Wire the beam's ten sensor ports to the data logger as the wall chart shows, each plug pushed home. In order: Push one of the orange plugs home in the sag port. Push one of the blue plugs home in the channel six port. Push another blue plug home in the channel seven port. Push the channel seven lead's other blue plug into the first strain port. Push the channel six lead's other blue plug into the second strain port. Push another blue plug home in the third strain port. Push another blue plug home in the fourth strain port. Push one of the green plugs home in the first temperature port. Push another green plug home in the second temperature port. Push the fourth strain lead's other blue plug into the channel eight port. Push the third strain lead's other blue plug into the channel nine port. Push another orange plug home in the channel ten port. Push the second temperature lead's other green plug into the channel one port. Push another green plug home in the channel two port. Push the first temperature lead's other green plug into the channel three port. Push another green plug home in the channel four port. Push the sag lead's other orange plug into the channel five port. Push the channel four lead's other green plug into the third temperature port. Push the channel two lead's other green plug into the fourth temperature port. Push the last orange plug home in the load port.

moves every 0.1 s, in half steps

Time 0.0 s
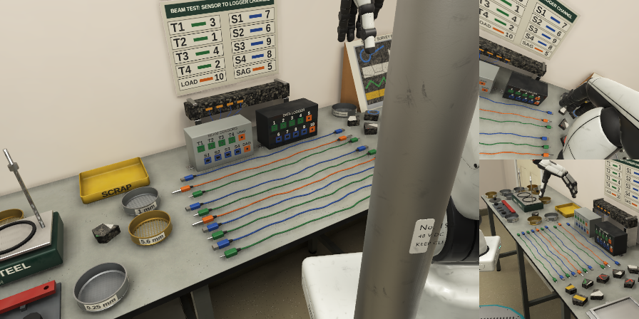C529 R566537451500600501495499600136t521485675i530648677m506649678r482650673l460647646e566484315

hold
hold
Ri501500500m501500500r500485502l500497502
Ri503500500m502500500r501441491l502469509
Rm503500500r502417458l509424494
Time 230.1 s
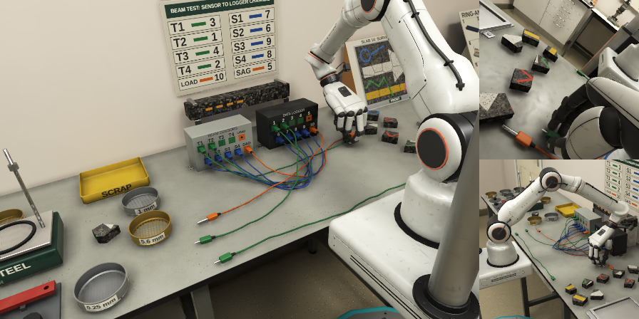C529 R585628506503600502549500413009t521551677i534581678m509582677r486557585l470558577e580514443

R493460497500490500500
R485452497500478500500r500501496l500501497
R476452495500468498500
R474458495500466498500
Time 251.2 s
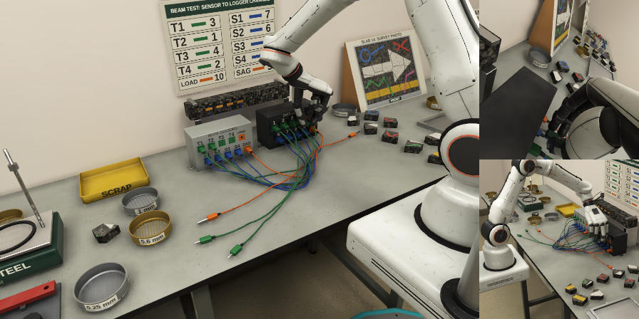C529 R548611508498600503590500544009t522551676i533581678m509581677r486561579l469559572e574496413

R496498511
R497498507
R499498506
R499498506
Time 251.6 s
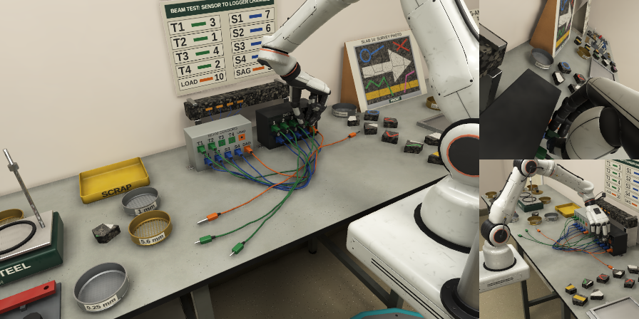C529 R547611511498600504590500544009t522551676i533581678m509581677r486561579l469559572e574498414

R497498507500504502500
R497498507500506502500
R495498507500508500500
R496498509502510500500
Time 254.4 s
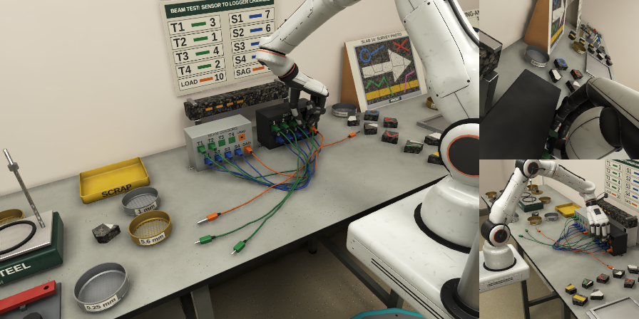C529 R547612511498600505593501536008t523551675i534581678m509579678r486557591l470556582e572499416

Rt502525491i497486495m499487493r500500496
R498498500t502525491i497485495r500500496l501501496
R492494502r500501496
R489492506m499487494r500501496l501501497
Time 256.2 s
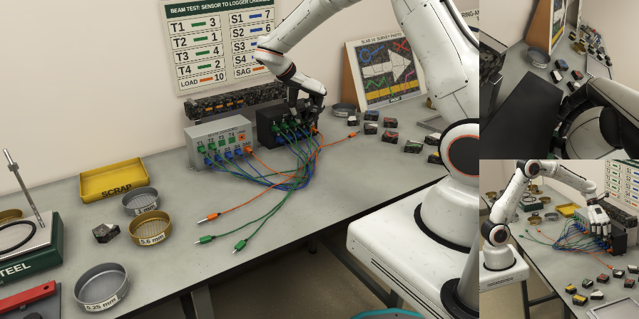C529 R546612513498600504593500536011t521552675i534585678m509584677r486557589l470557580e571500418

Rt500492502r500500503l500498504
R502494500t500492502m500501501l500499502
R502488500r500500503
R505474495500502500500t500493501m500499500r500500502
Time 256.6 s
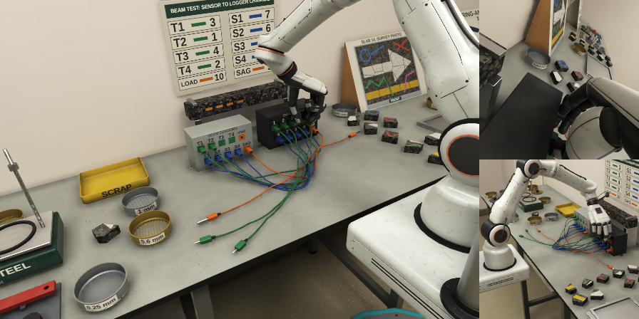C529 R546611513498600504593500536019t521548676i534587678m509588678r486557592l470555584e572500417

R510458490500506500500t500493501
R518458490500516500500t500498501
R527476494498528500500t500503500i500499501
R532494497498534500500t500504499i500499500
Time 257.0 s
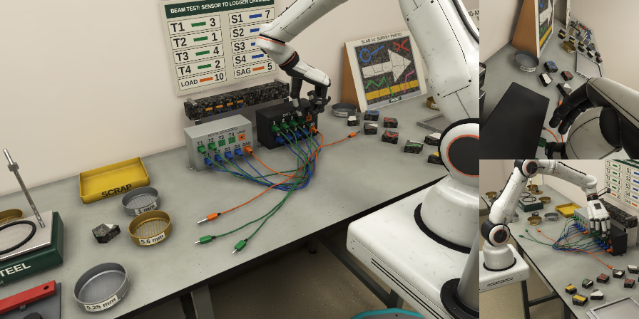C529 R550604511498600505597501525023t521543678i534588678m509587678r486557593l470555584e573498416

R535502499500536500500t500503499i500499500
R535504499500536500500
R533504499498536500500
R533504499498536500500
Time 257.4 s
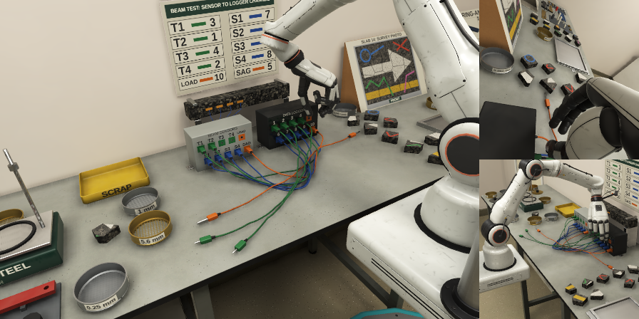C529 R557604511499600505600501497020t521546677i534587678m509587678r486557593l470555584e574502421

R533504499500536498500
R533502499500536498500
R531504500498536500500
R531506500498536500500
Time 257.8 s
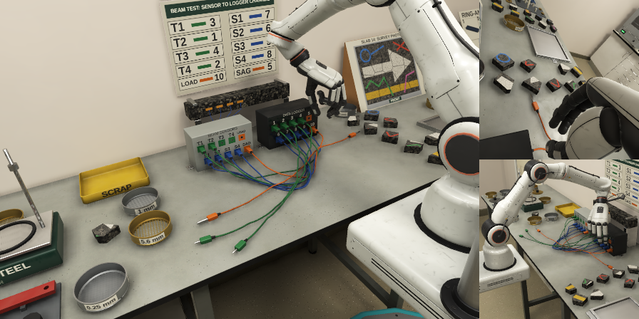C529 R564605511500600504595501470020t521546677i534587678m509587678r486557593l470555584e575506427

R529510500500536500500
R526514499500536500500
R524518499498536500500
R522520499498534500500
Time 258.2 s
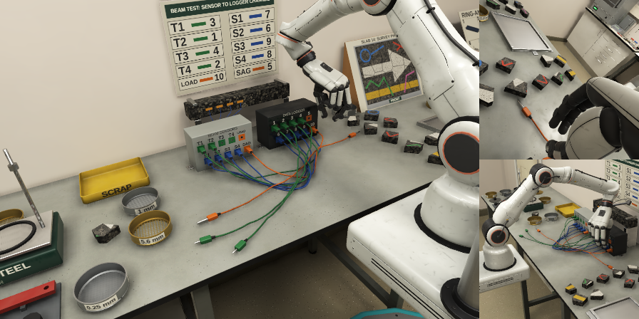C529 R569609512502600504583501445020t521546677i534587678m509587678r486557593l470555584e577510433

R524520499500534500500
R524520499500536500500
R522520499498536502500
R520520500498534502500
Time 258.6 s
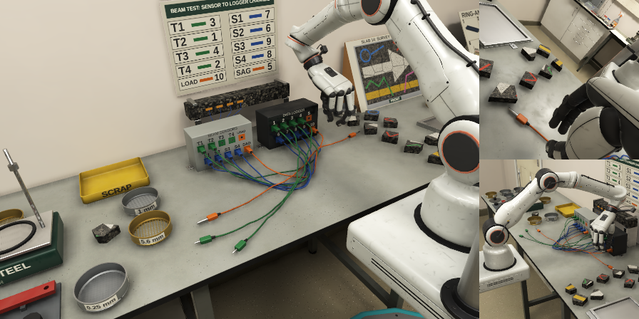C529 R574613512502600502565500424020t521546677i534587678m509587678r486557593l470555584e580516439

R520522500500532500500
R518518498500526500500
R512512498500520500500
R508506498500512500500
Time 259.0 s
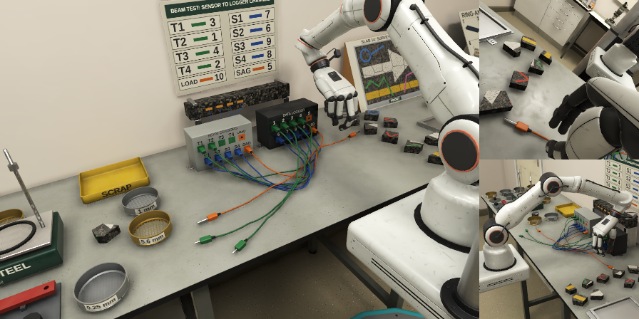C529 R578618512503600502548500412020t521546677i534587678m509587678r486557593l470555584e583520443

hold
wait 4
R500498498
hold
hold
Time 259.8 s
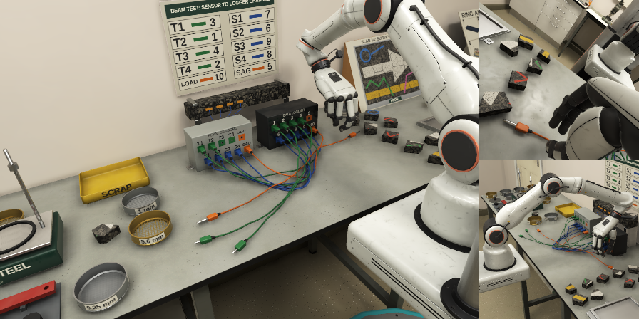C529 R578618512503600501547500412020t521546677i534587678m509587678r486557593l470555584e583520443

R502500500
R513506503500498500500
R526512509500494500500
R538520516500490502500
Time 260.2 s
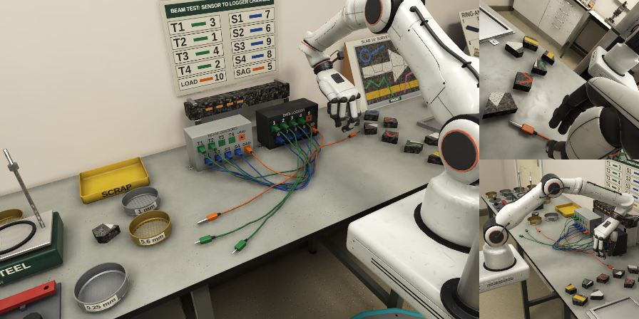C529 R582620514503600501549500413020t521546677i534587678m509587678r486557593l470555584e584521444

R545524521502486502500
R543524518502488500500
R533522513500490498500
R522520510
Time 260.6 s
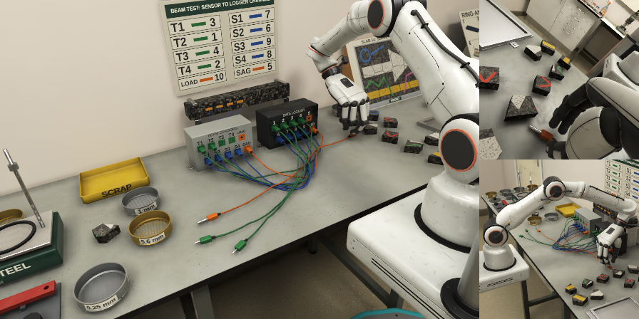C529 R590626518502600501556500417020t521546677i534587678m509587678r486557593l470555584e586523447

R511520504502498500500
R504522499
R500518498
R500510498
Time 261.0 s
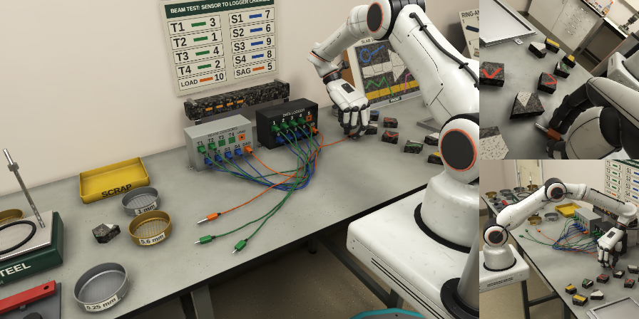C529 R591630518502600502557500418019t521546676i534587678m509587678r486557593l470555584e586525448

hold
Rm499500500
hold
Rt500502500i500497500m500498500
Rt500504500i500495500m500496500
Ri500495500m500496500
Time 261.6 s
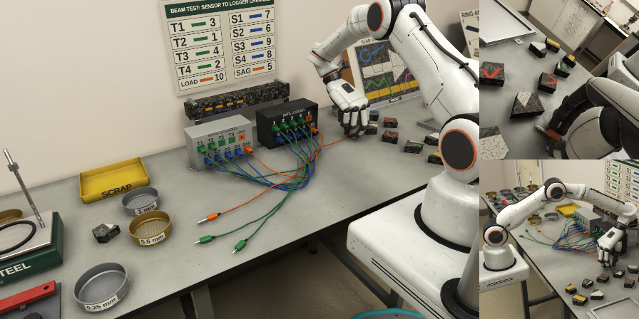C529 R591630518502600503557501418015t521547677i534583678m509584678r486557593l470555584e586525448

Rt500505500i500495500m500496500
Rt500502500i500495500m500496500
Rt500502499i500499499m501500500
Rt501513496i499495498m500496498r500500498l500501499
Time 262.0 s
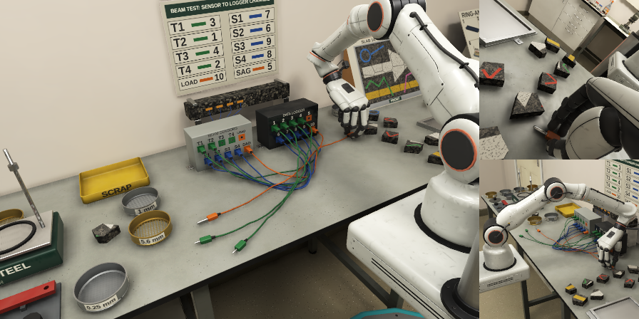C529 R591630518502600503557501418013t521547677i534581678m509582678r486557593l470555584e586525448

Rt502525492i498490496m499491496r500500496l501501496
Rt503531489i497486495m499487494r500500496
R502498498r500500496l501501496
R500492498i497485495m499486494r500500496l501501497
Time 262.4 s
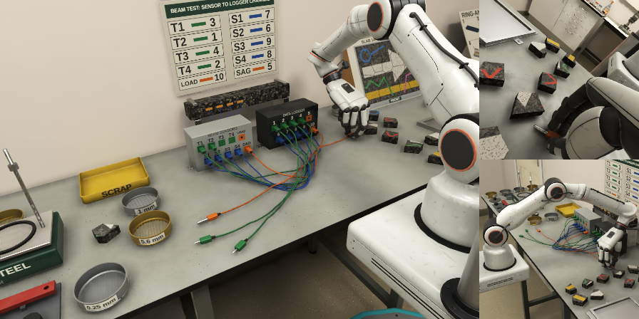C529 R591630518502600502557501418009t521551676i534580678m509581678r486557588l470557579e586525448

R500478498500498500500r500501496l501501497
R497464497500492500500i497485494r500501496l500501497
R492454493500482500500
R486452491500472500500r499501496l500501497
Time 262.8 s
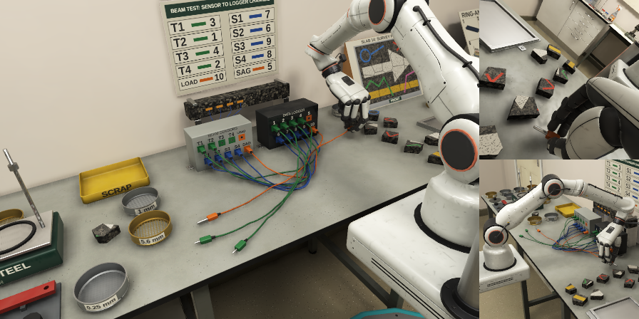C529 R589622518502600503565501424009t521550677i534579678m509581678r486558584l470558576e586521445

R481454490500466500500
R483462489500464498500t504530489r499501497l500501497
R483466487500464498500
R483466487500466498500r500502499
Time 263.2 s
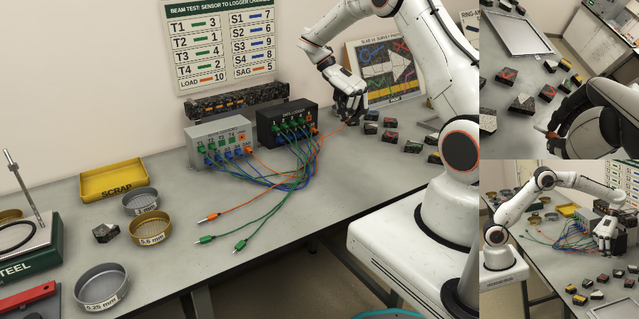C529 R585614515501600503583501445009t521550677i534579678m509581678r486559580l469559573e583512437

R481466488500466500500
R479470488500464500500
R479472488502464500500
R477476487502464500500
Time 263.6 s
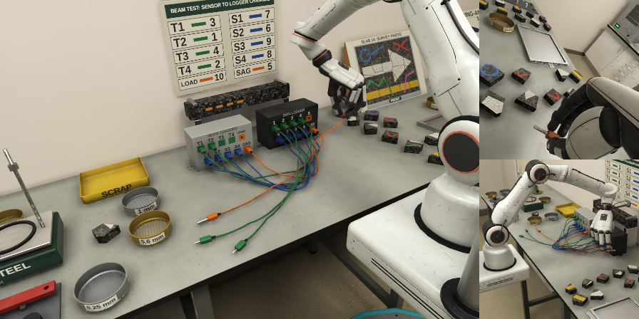C529 R581607513500600504595501469009t521550677i534579678m509581678r486560580l469559572e582504428

R474480485500464500500
R472486483500464500500
R470492482500464500500
R467496480500466500500
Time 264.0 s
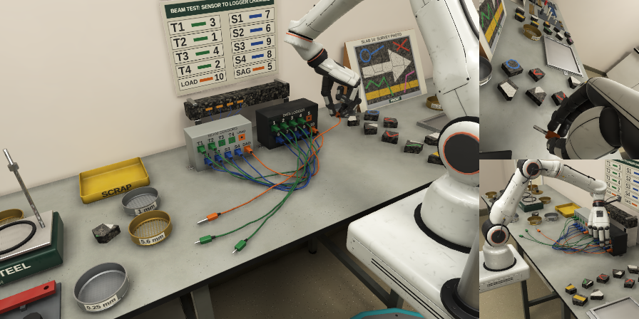C529 R574605510499600504600501497009t521550677i534579678m509581678r486560580l469559572e581498419

R465498481502466500500
R466496483502464500500
R467496480500464500500
R468498482500464500500
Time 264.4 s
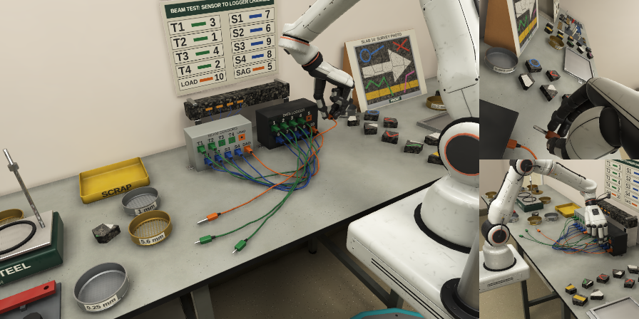C529 R566605506499600504597500524009t521550677i534579678m509581678r486560580l469559572e581493411

R467506489500468502500
R470516494500472502500
R478524503500482500500
R486528509502492500500
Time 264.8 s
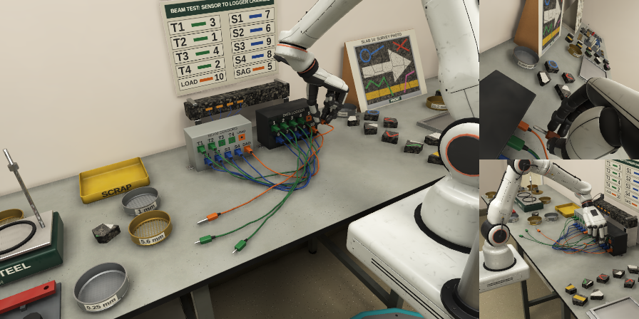C529 R560609506499600503591500541009t521550677i534579678m509581678r486560580l469559572e580492408

R493520508
R500504502500500502500
hold
hold
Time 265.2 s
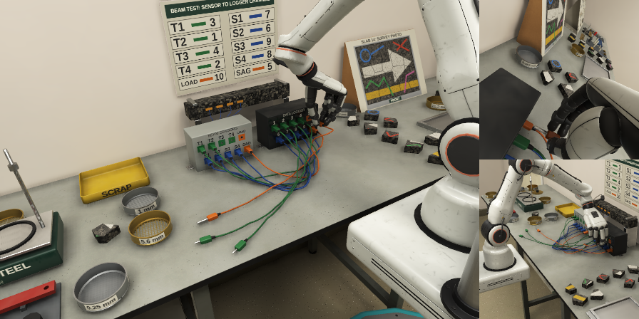C529 R559611506498600504591500542009t521550677i534579678m509581678r486560580l469559572e580493410

R497498507500502502500
R495498515500504502500
R495498517
R497498513
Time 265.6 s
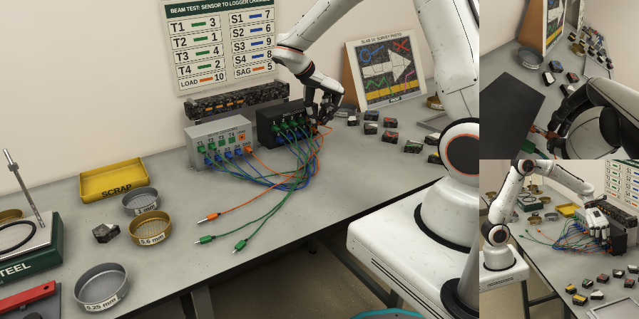C529 R558611509497600504592501540009t521550677i534579678m509581678r486560580l469559572e579495412

R496498511
R498500509
R497498507
R499498504
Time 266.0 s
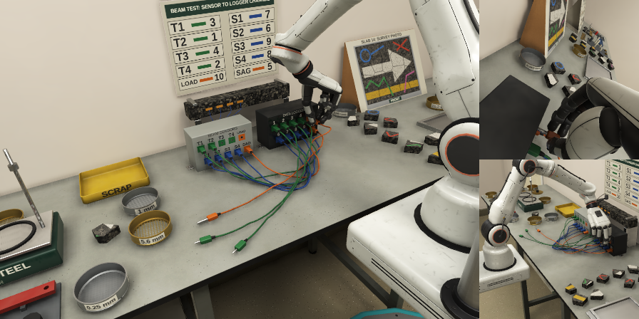C529 R557611512497600504592501540009t521550677i534579678m509581678r486560580l469559572e578496414

R497498507
R497498507
R497498507
R497498507
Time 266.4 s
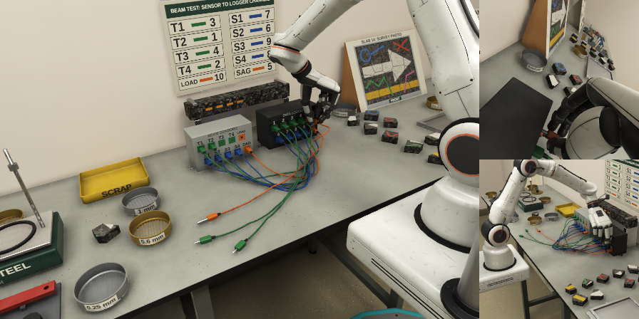C529 R556611513497600504592501540009t521550677i534580678m509581678r486560580l469559572e577497415

hold
hold
hold
R498498502
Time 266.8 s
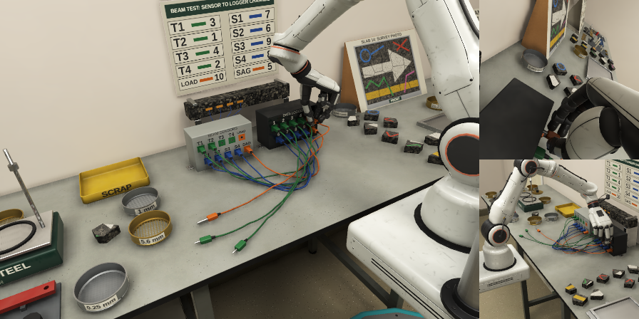C529 R556611514497600504592501540009t521550677i534580678m509581678r486560580l469559572e577497415

R495498507
R494496509
R492496512t505530489m499486493r500501499
R492498512
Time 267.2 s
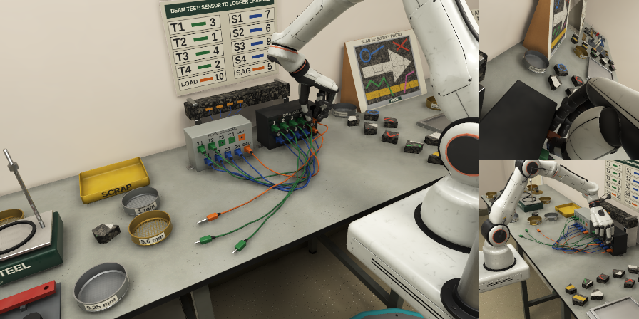C529 R555611515498600503592501540009t521550677i534580678m509581678r486561580l469559572e576498417

R492498512
R492498512
R492498512
hold
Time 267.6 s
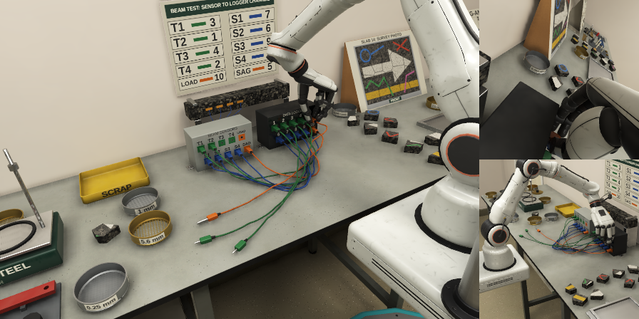C529 R555611517498600503592501540009t521550677i534580678m509581678r486561579l469559572e575499418

hold
hold
Rt503515496i498493498m499493497
R497498503t500499500i500499500m500499500
Ri500501500m500501500
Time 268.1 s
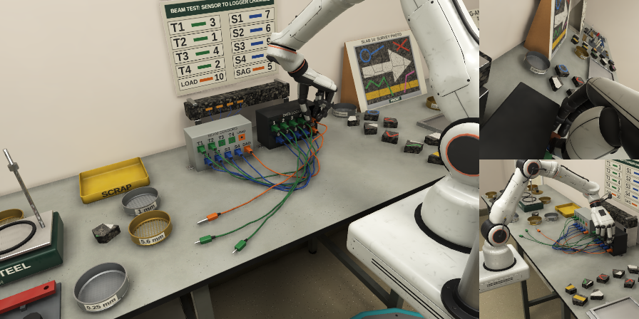C529 R554611517497600504592501540011t520549677i534581679m509582678r486561579l469559572e575499418

R497498503500500500500t500498500i500501500m500501500
R496498501t501498500i500502500m500502500
R498498498t501497500m500501499
R502502491500502502500t501496500i501502499m500501499
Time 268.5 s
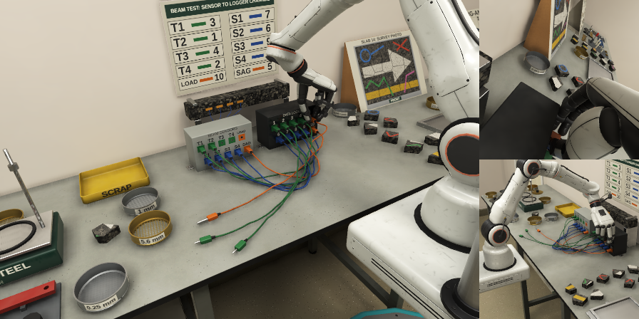C529 R554611517498600504592501539013t520550676i533583678m509585678r486561579l469559572e575499418

R505506485502506502500
R505504485500506500500t500495501
Rt499494501
Rt499499500i499499500r500496514l501496512
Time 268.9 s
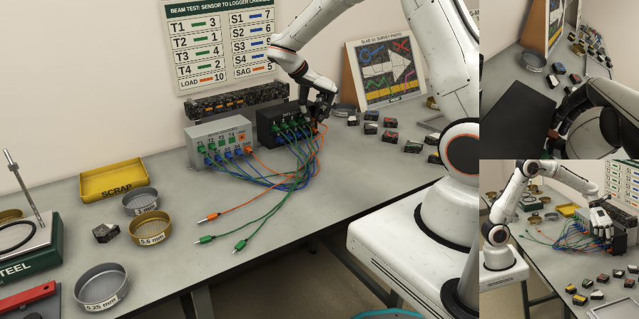C529 R555611515497600504593501536014t523549676i534584678m509585677r486560580l469559573e575498417

Rt499503499i499498499m500498499r500497511l501497510
Rt500509498i499495499m500496499r500499504l501499504
Rt501517495i498491497m500492497r500501496l501501497
Rt502524491i498487495m499489495
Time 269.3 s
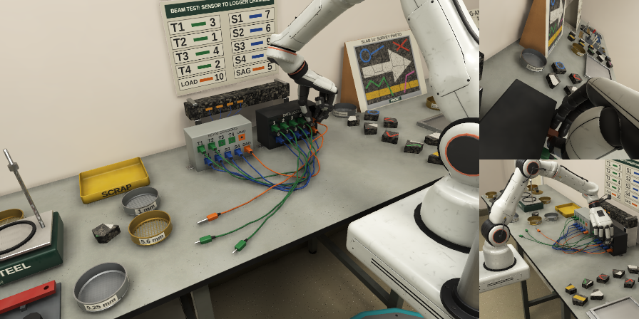C529 R555612515498600504593501536008t523553675i533583678m509582676r486558587l470556579e575498417

R496498501t502524491i498486495m499489495r500501496l501501497
R492496502r499501496l500501497
R489494506r499501496l500501497
R490496512t502523491i497485495r500501496l500501497
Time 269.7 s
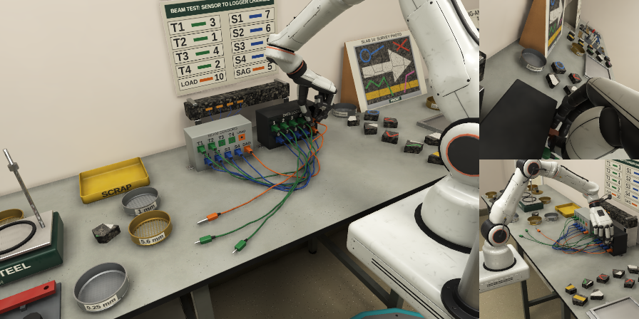C529 R554612515498600504593501535007t522555675i534584678m508581676r486559582l469558575e575499418

R489496517r500501497l500501497
R489496517
R490496512t503523491r499502498l500501499
hold
hold
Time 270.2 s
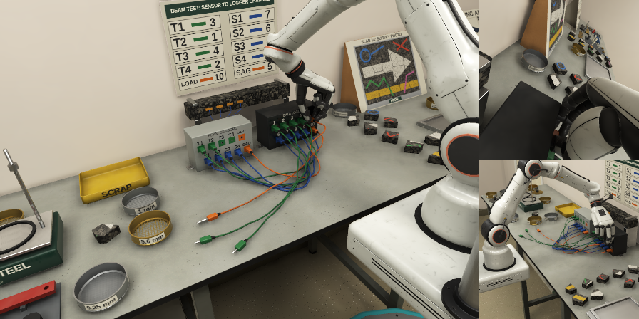C529 R553612516498600503594501535007t522555675i534584678m508582676r485561579l469559572e574500419

R497498505t503520492i498486495m500490496r500500501l501500501
R500498502t501509497i499492497m500496498r500498506l500500503
R500498500t500496501i500500499m501503501r500497512l502495507
R500498500t499492502i500502500m501505501r500499508l501496510
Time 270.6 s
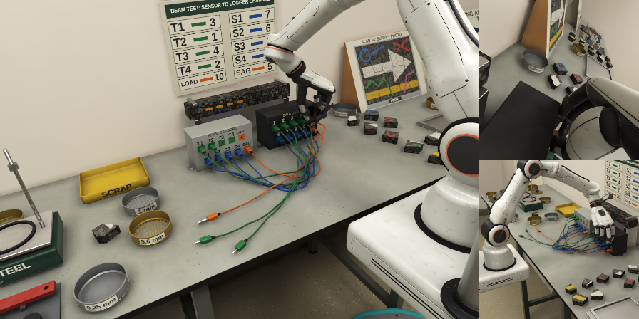C529 R553612516498600504593501536009t522554675i534585678m508582677r486558586l469558576e574500419

Rt499491502i500502500m501505501r500500503
R502496500t500490502m500504501r500500503
R502492500t500490502l501500502
R502484498t500490502m500500501
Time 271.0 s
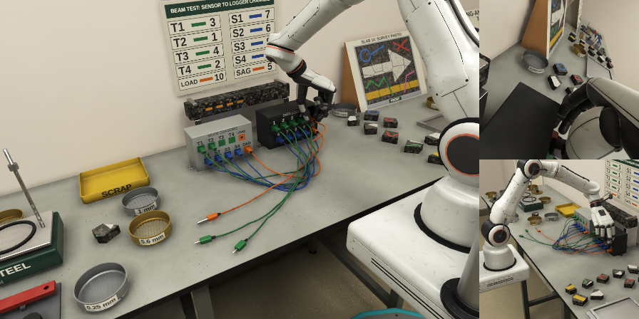C529 R554611517498600504593501536016t521550676i534587678m509588678r486558592l469555584e575499418

R500466490500498500500t500490502m500499500r500499502
R497452476500494500500
R484466454500482500500
R472486436500472500500t500503500
